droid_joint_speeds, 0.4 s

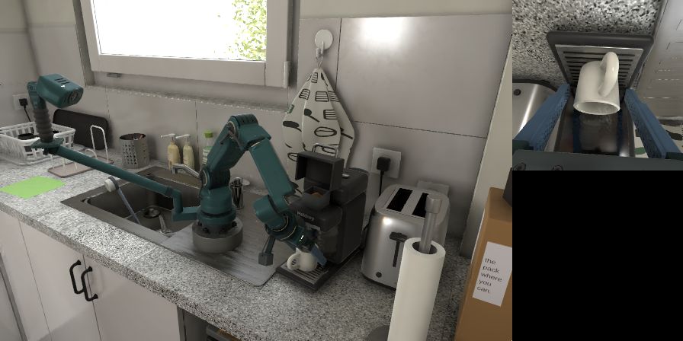R joints -20 37 95 44 66 -128, 208 202 64, -35 54 -76, -84 -54 0, 76. Camera 908 -76 569, -91 19 -36, 21 98 0

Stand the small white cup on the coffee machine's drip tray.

[0.36, -0.07, -0.43, -0.24, 0.58, 0.10, 0.05]
